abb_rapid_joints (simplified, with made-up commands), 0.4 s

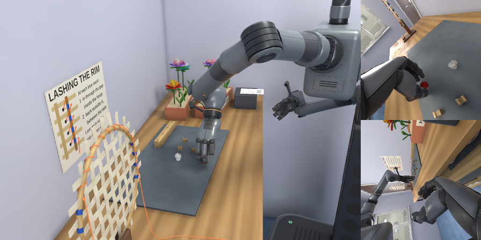R joints -43 15 -10 111 -75 83 -160, 217 -57 941, -34 83 44, 64 55 -53, 50, tips 17 13 124, 27 79 125, 6 80 125, -16 80 121. L joints 95 90 -124 113 -111 81 -36, 396 420 897, 0 0 -100, 18 -98 0, 30, tips 17 -23 124, 26 -70 125, 6 -70 125, -13 -40 67. Torso joints 682. Base. Camera -25 1328 1491, 45 -79 -41, -88 -47 -5
T_ROB_R: MoveAbsJ [-43.3,15.3,-10.1,110.9,-75.3,82.5,-160.2], v10, fine, tool0;
T_ROB_R: g_MoveTo 50.0;
T_ROB_R: Set_thumb [17.2,13.4,123.8];
T_ROB_R: Set_index [26.5,79.5,124.8];
T_ROB_R: Set_middle [5.6,80.2,124.7];
T_ROB_R: Set_ring [-15.6,80.3,121.2];
T_ROB_L: MoveAbsJ [94.8,90.2,-123.6,112.8,-110.7,80.8,-35.6], v10, fine, tool0;
T_ROB_L: g_MoveTo 30.1;
T_ROB_L: Set_thumb [16.8,-23.3,124.1];
T_ROB_L: Set_index [25.6,-70.1,124.7];
T_ROB_L: Set_middle [5.6,-69.8,125.0];
T_ROB_L: Set_ring [-13.1,-40.4,66.6];
Set_torso [682.3];
Set_base [0.0,0.0,0.0];

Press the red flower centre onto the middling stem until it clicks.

T_ROB_R: g_MoveTo 50.3;
T_ROB_R: Set_thumb [17.2,12.8,123.8];
T_ROB_R: Set_index [26.6,79.0,124.8];
T_ROB_R: Set_middle [5.6,80.7,124.7];
T_ROB_R: Set_ring [-15.9,79.8,121.1];
T_ROB_L: MoveAbsJ [94.2,89.6,-123.7,112.5,-110.9,80.2,-35.1], v20, fine, tool0;
T_ROB_L: g_MoveTo 28.5;
T_ROB_L: Set_thumb [16.8,-26.3,124.0];
T_ROB_L: Set_index [25.4,-68.7,124.7];
T_ROB_L: Set_middle [5.6,-67.8,124.9];
T_ROB_L: Set_ring [-13.2,-40.4,66.1];
